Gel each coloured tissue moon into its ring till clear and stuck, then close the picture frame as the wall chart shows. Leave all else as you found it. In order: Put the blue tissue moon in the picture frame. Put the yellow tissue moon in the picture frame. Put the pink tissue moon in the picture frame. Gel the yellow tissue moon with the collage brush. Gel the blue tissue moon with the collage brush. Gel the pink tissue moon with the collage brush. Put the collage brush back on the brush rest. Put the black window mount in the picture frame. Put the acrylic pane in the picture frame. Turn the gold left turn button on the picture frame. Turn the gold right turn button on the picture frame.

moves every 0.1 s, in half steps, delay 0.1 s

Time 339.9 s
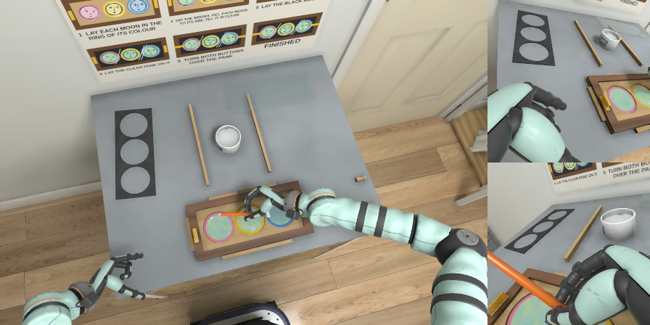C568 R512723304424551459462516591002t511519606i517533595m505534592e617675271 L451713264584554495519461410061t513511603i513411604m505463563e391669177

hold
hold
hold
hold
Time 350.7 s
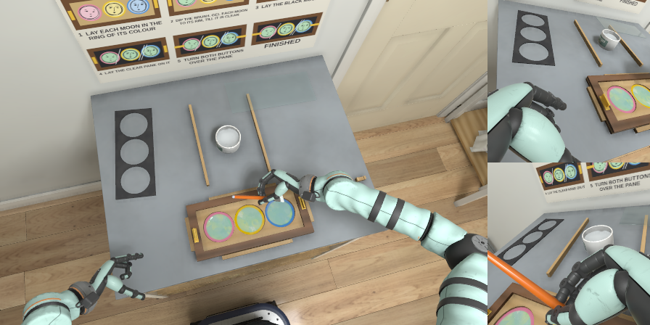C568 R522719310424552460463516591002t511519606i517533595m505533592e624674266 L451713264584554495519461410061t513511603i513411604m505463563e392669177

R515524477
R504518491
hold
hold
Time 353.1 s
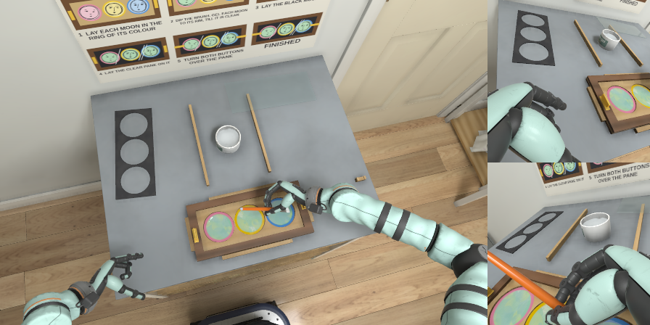C568 R524723307424551460463517591002t511519606i517533595m505534592e625676263 L451713264584554495519461410061t513511603i513411604m505463563e392669177

hold
hold
hold
hold
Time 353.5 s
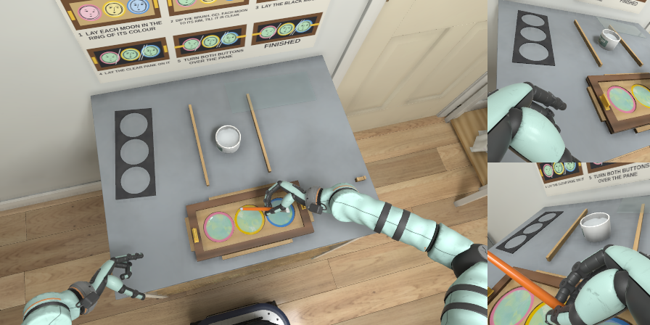C568 R524723307424551460463517591002t511519606i517533595m505534592e625676263 L451713264584554495519461410061t513511603i513411604m505463563e392669177

hold
hold
hold
hold
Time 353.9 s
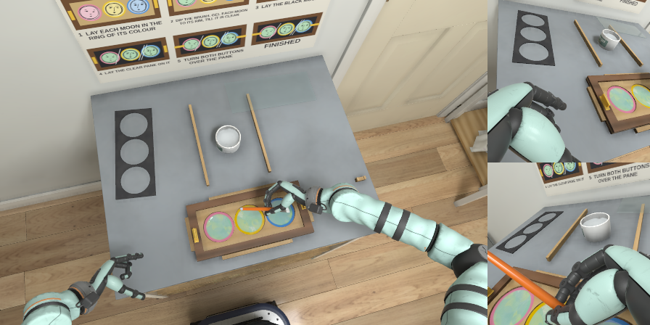C568 R524723307424551460463517591002t511519606i517533595m505534592e625676263 L451713264584554495519461410061t513511603i513411604m505463563e392669177

hold
hold
hold
hold
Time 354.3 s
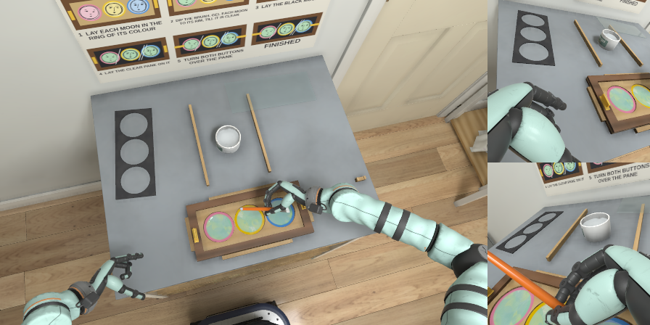C568 R524723307424551460463517591002t511519606i517533595m505534592e625676263 L451713264584554495519461410061t513511603i513411604m505463563e392669177

R501504497
R501512497
R502514499
R502512499
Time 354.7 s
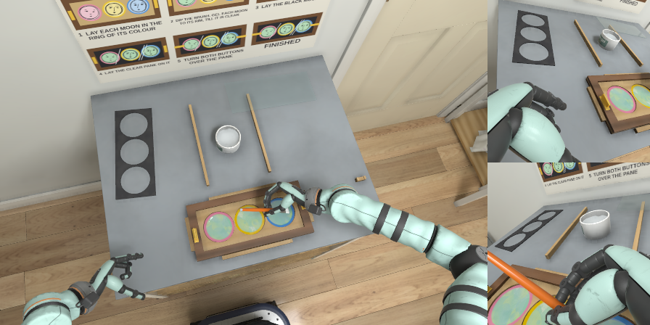C568 R525725307424551460462517591002t511519606i517533595m505534592e624678263 L451713264584554495519461410061t513511603i513411604m505463563e392669177

R501506497
hold
hold
hold
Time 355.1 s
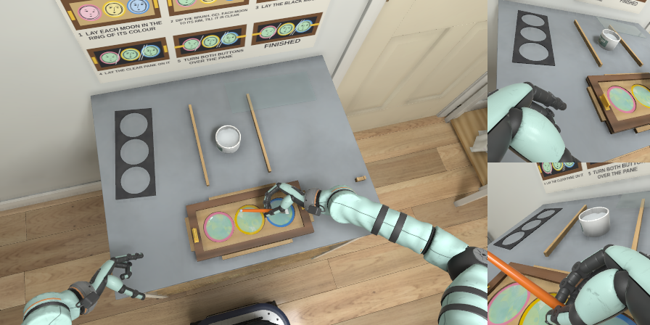C568 R525726307424551460462517591002t511519606i517533595m505534592e624679262 L451713264584554495519461410061t513511603i513411604m505463563e392669177

hold
hold
hold
hold
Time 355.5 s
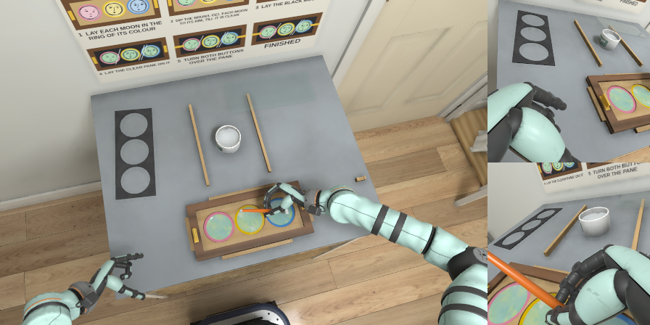C568 R525726307424551460463517591002t511519606i517533595m505534592e624679262 L451713264584554495519461410061t513511603i513411604m505463563e392669177

hold
hold
hold
hold
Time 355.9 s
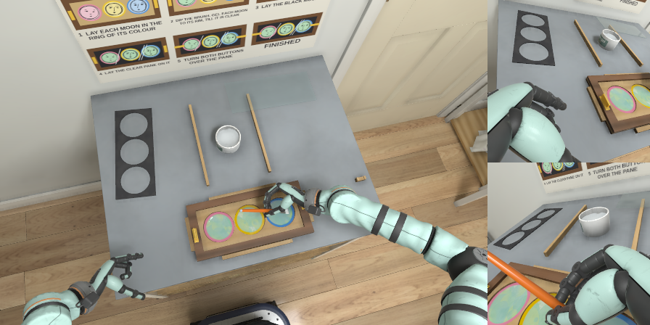C568 R525726307424551460463517591002t511519606i517533595m505534592e624679262 L451713264584554495519461410061t513511603i513411604m505463563e392669177

hold
hold
hold
hold
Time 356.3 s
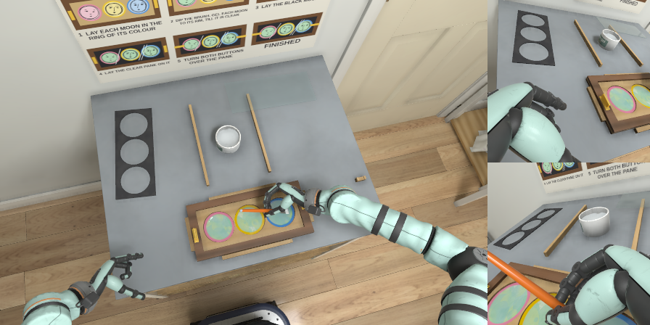C568 R525726307424551460463517591002t511519606i517533595m505534592e624679262 L451713264584554495519461410061t513511603i513411604m505463563e392669177

R500500500
hold
hold
R501498497
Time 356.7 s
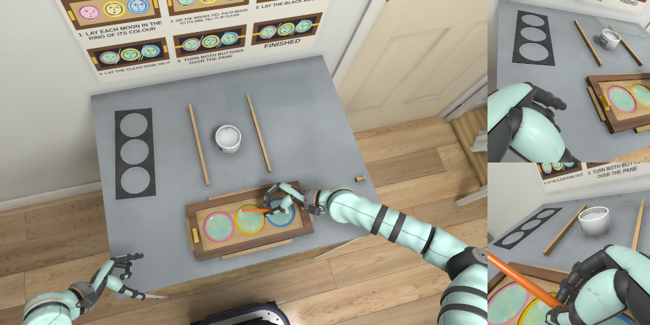C568 R524727307424551460463517591002t511519606i517533595m505533592e624680262 L451713264584554495519461410061t513511603i513411604m505463563e392669177

hold
hold
hold
hold
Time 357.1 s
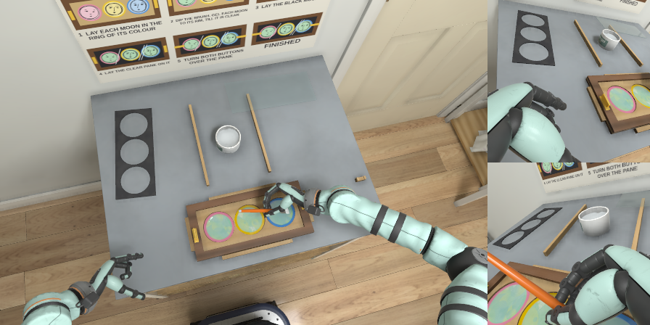C568 R524727307424551460463517591002t511519606i517533595m505533592e624680262 L451713264584554495519461410061t513511603i513411604m505463563e392669177

hold
hold
hold
hold
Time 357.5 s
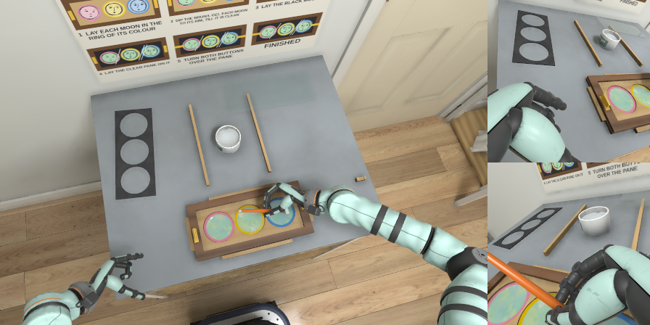C568 R524727307424551460463517591002t511519606i517533595m505533592e624680262 L451713264584554495519461410061t513511603i513411604m505463563e392669177

hold
hold
hold
hold
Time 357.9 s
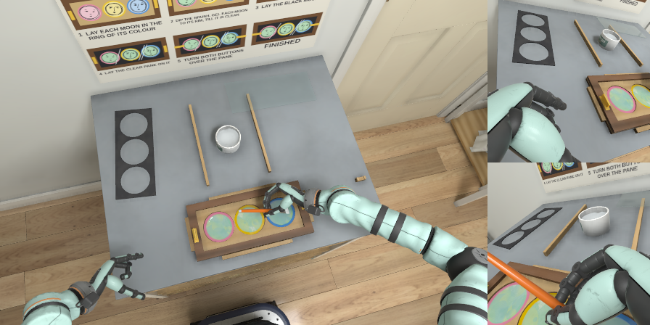C568 R524727307424551460463517591002t511519606i517533595m505533592e624680262 L451713264584554495519461410061t513511603i513411604m505463563e392669177

hold
hold
hold
hold
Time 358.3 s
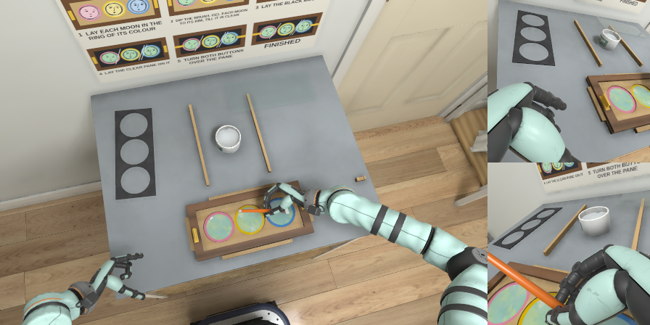C568 R524727307424551460463517591002t511519606i517533595m505533592e624680262 L451713264584554495519461410061t513511603i513411604m505463563e392669177

R512496501
R520494504
R515496499
R507502492
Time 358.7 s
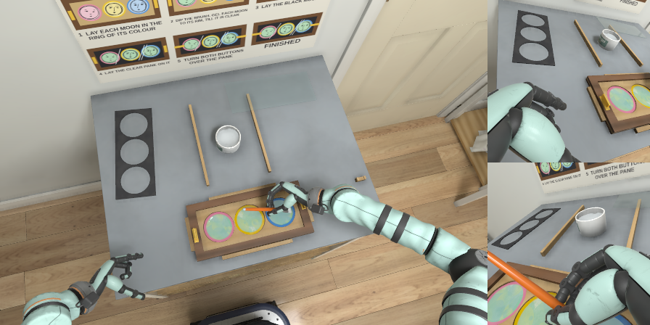C568 R527726308424551460463516591002t511519606i517533595m505534592e625680261 L451713264584554495519461410061t513511603i513411604m505463563e392669177

R499502485
R493498477
R487496473
R483496475
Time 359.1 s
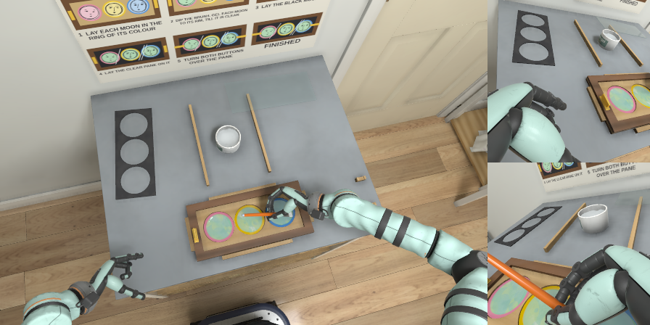C568 R526727303424551460463517591002t511519606i517533595m505533592e626679261 L451713264584554495519461410061t513511603i513411604m505463563e392669177

R479496479e492490515
R476496483e488492517
R474498488e483500515
R472498494e480506514
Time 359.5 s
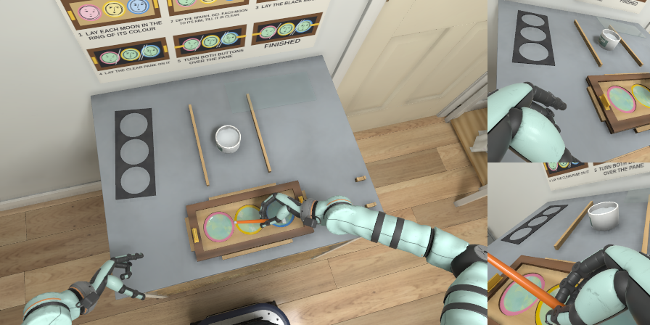C568 R520727300424551460462517591002t511519606i517533595m505533592e624677264 L451713264584554495519461410061t513511603i513411604m505463563e392669177

R471496501
R471496505
R476496510
R480496514
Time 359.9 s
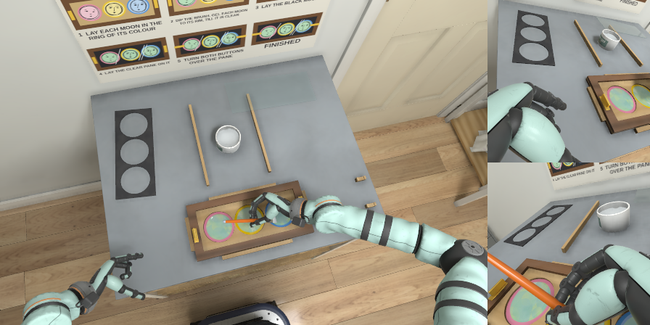C568 R514727301424551459462517591002t511519606i517533595m505533592e619679267 L451713264584554495519461410061t513511603i513411604m505463563e391669177

R486494512
R490492507
R497482504
R500474500
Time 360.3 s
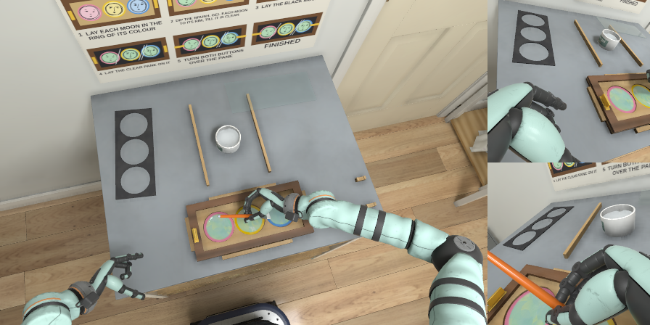C568 R511725303424551459462517591002t511519606i517533595m505533592e617679268 L451713264584554495519461410061t513511603i513411604m505463563e391669177

R502480499
hold
hold
hold
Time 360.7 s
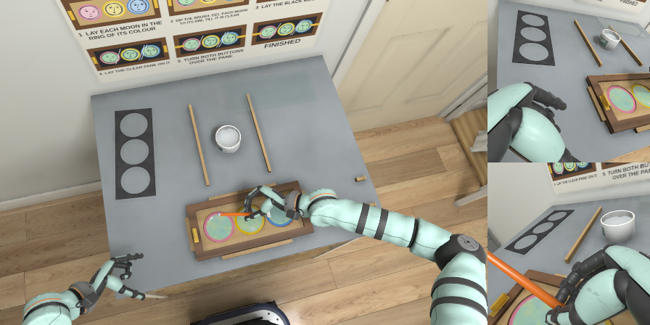C568 R512723304424551460463517591002t511519606i517533595m505533592e618678269 L451713264584554495519461410061t513511603i513411604m505463563e391669177

hold
hold
hold
hold
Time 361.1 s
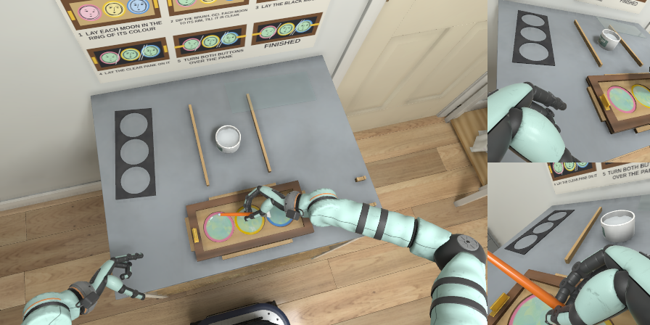C568 R512723304424551460462517591002t511519606i517533595m505533592e618678269 L451713264584554495519461410061t513511603i513411604m505463563e391669177

hold
hold
hold
hold
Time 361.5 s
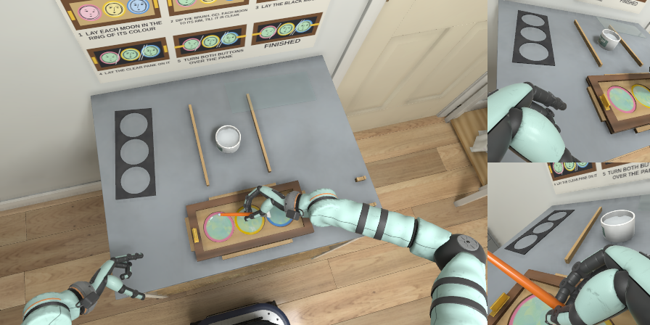C568 R512723304424551460462517591002t511519606i517533595m505533592e618678269 L451713264584554495519461410061t513511603i513411604m505463563e391669177

hold
hold
hold
hold
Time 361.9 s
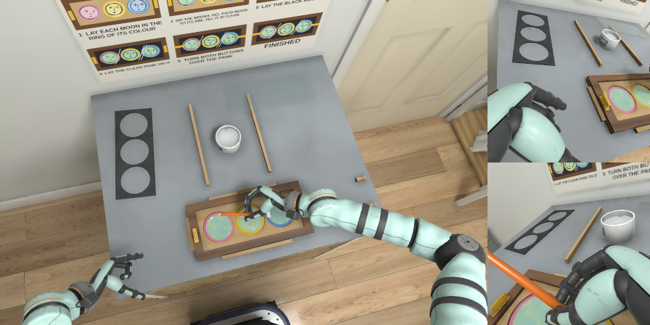C568 R512723304424551460462517591002t511519606i517533595m505533592e618678269 L451713264584554495519461410061t513511603i513411604m505463563e391669177

hold
hold
hold
hold
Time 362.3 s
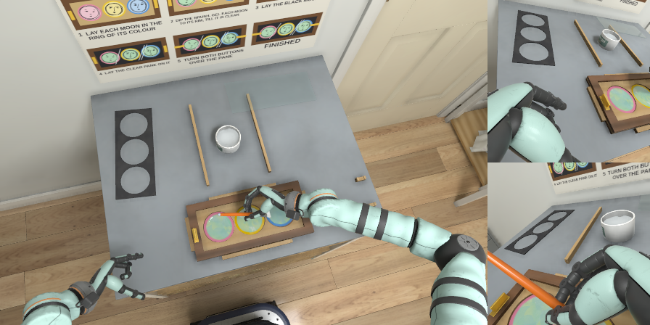C568 R512723304424551460462517591002t511519606i517533595m505533592e618678269 L451713264584554495519461410061t513511603i513411604m505463563e391669177

hold
hold
hold
hold
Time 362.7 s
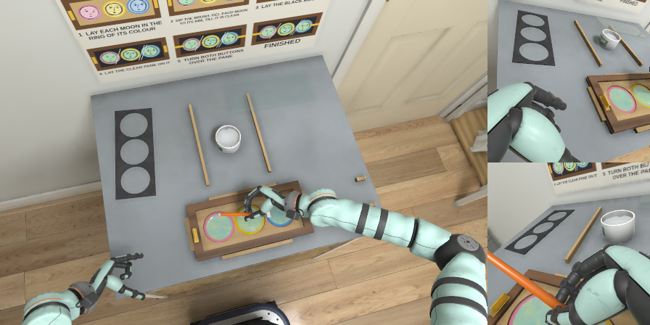C568 R512723304424551460462517591002t511519606i517533595m505533592e618678269 L451713264584554495519461410061t513511603i513411604m505463563e391669177

hold
hold
hold
hold
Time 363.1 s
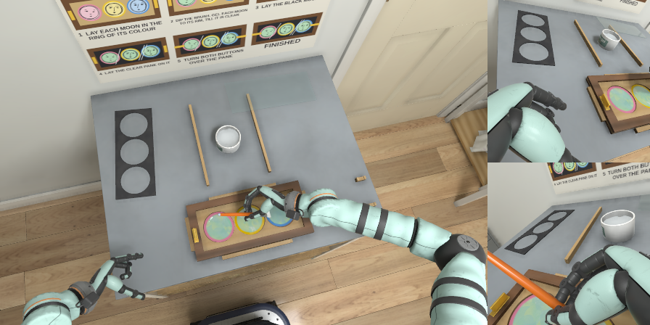C568 R512723304424551460462517591002t511519606i517533595m505533592e618678269 L451713264584554495519461410061t513511603i513411604m505463563e391669177

hold
hold
R519498502
R535500507
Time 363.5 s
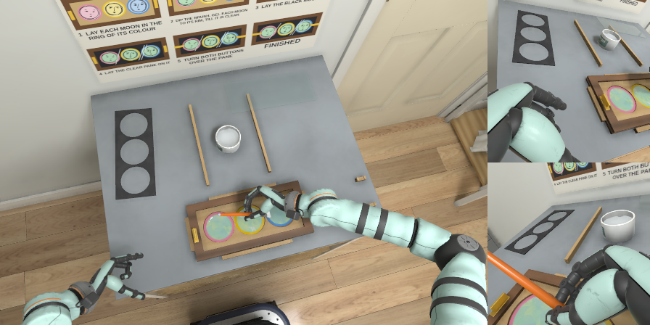C568 R513723304424551460463517591002t511519606i517533595m505533592e619677268 L451713264584554495519461410061t513511603i513411604m505463563e391669177

R539502507
R535504507
R522510505
R509514500498500501500
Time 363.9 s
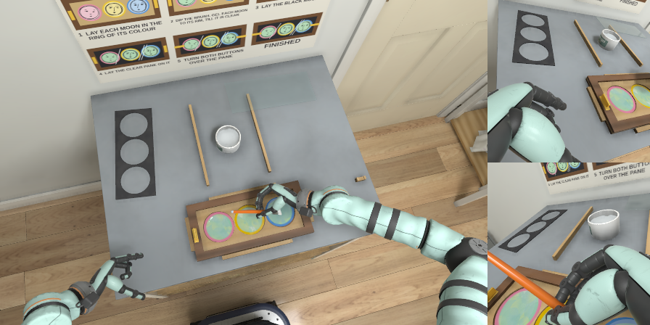C568 R520725306424551460463517591002t511519606i517533595m505533592e622676266 L451713264584554495519461410061t513511603i513411604m505463563e391669177

R503508496
R502502495
R502498495
R502498495
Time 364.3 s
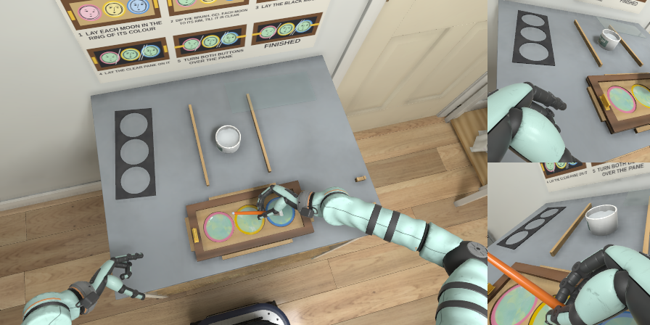C568 R520727305424551459462517591002t511519606i517533595m505533592e622678265 L451713264584554495519461410061t513511603i513411604m505463563e391669177

R502498495
R500496496
R501490497
R504484500
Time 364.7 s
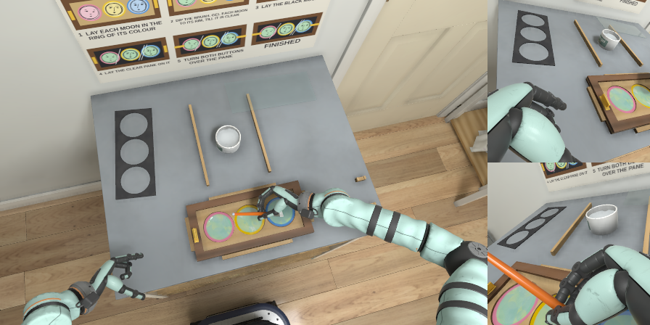C568 R520726305424551459463517591002t511519606i517533595m505533592e623678265 L451713264584554495519461410061t513511603i513411604m505463563e391669177

R512476501
R516468501
R516468501
R512474501
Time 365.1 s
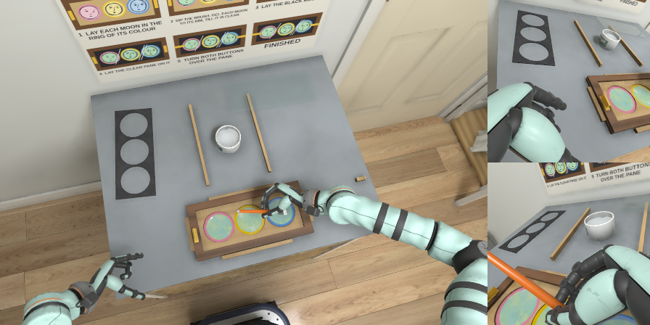C568 R523721305424551459463517591002t511519606i517533595m505533592e626674265 L451713264584554495519461410061t513511603i513411604m505463563e391669177

R506484499
hold
hold
hold
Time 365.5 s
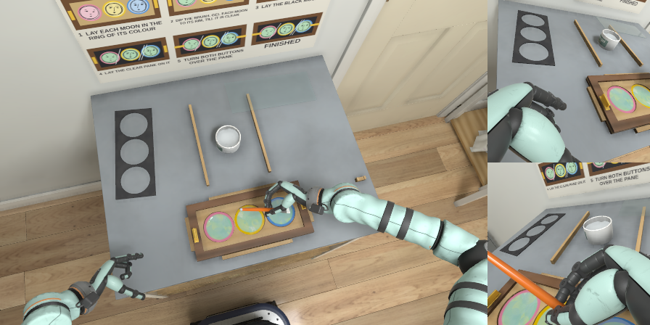C568 R524719306424551459463517591002t511519606i517533595m505533592e626673265 L451713264584554495519461410061t513511603i513411604m505463563e391669177

hold
hold
hold
hold
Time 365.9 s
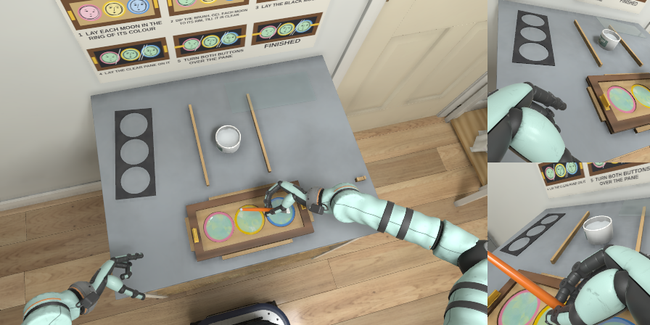C568 R524719306424551459463517591002t511519606i517533595m505533592e626673265 L451713264584554495519461410061t513511603i513411604m505463563e391669177

hold
hold
hold
hold
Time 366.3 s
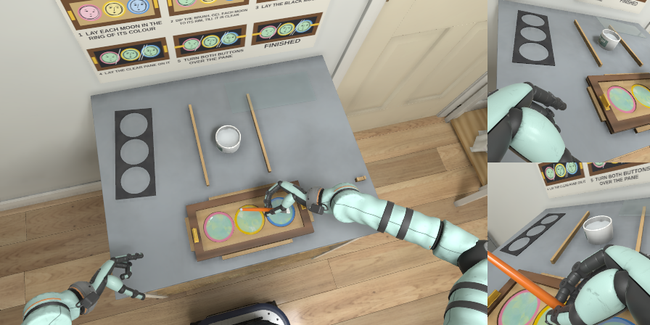C568 R524719306424551459463517591002t511519606i517533595m505533592e626673265 L451713264584554495519461410061t513511603i513411604m505463563e391669177

hold
hold
hold
hold
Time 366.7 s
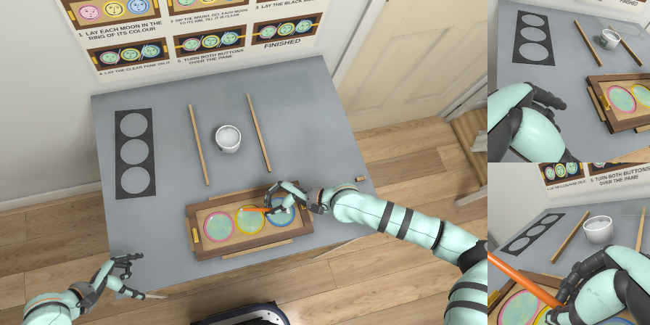C568 R524719306424551459462517591002t511519606i517533595m505533592e626673265 L451713264584554495519461410061t513511603i513411604m505463563e391669177

hold
hold
hold
hold
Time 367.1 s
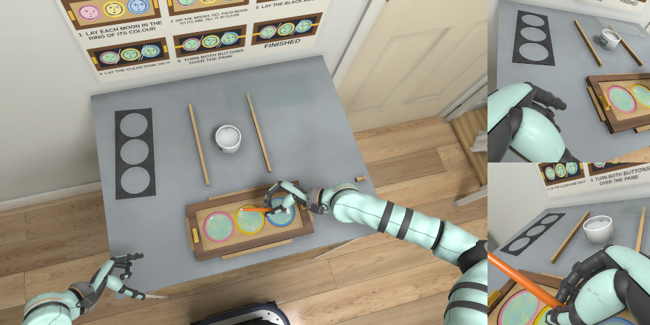C568 R524719306424551459463517591002t511519606i517533595m505533592e626673265 L451713264584554495519461410061t513511603i513411604m505463563e391669177

hold
hold
hold
hold
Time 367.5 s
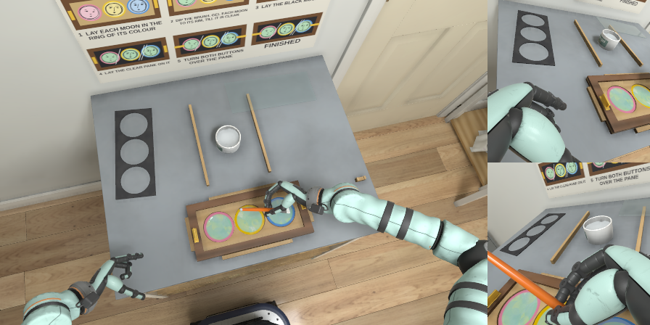C568 R524719306424551459462517591002t511519606i517533595m505533592e626673265 L451713264584554495519461410061t513511603i513411604m505463563e391669177

hold
R494510501
R487522502502500499500
R488524499
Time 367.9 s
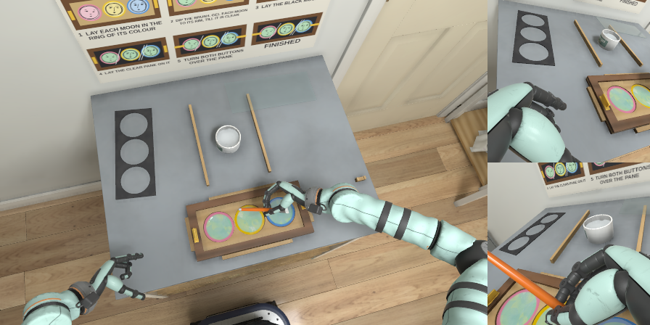C568 R523721306424551459462517591002t511519606i517533595m505533592e625674265 L451713264584554495519461410061t513511603i513411604m505463563e391669177

R493520499
R496516497
R499514498
R500508496
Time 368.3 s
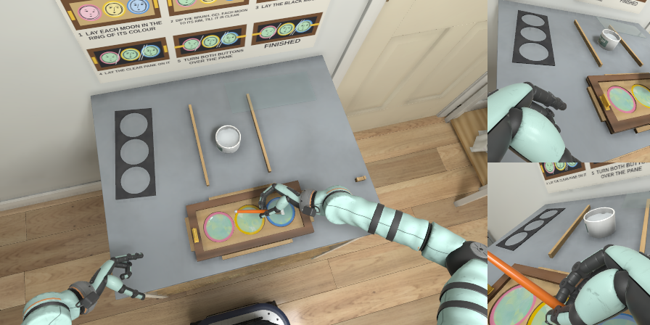C568 R521727306424551459462517591002t511519606i517533595m505533592e622678265 L451713264584554495519461410061t513511603i513411604m505463563e391669177

R499500494
R499498494
R499498494
hold
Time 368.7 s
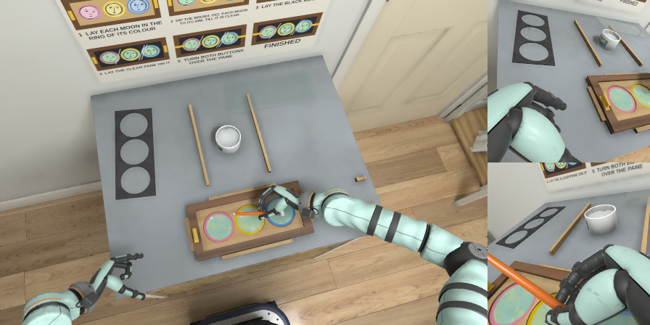C568 R521727305424551460463517591002t511519606i517533595m505533592e623678265 L451713264584554495519461410061t513511603i513411604m505463563e391669177

R501494497
R502490499
R504484500
R509474500
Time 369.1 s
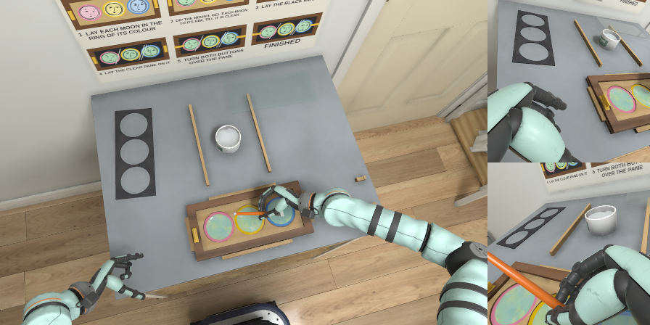C568 R521726305424551460463517591002t511519606i517533595m505533592e623678265 L451713264584554495519461410061t513511603i513411604m505463563e391669177

R513468500
R513470500
R511474499
R506484499
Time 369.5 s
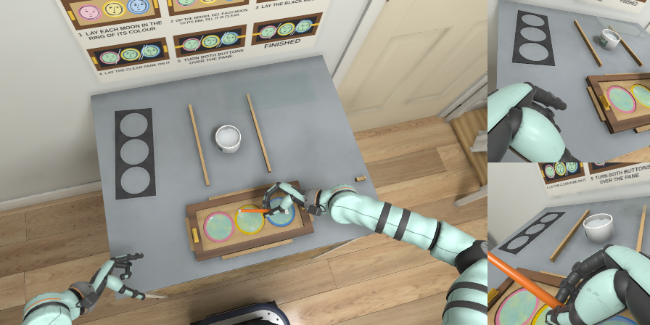C568 R524720306424551460463517591002t511519606i517533595m505533592e626673265 L451713264584554495519461410061t513511603i513411604m505463563e391669177

hold
hold
hold
hold
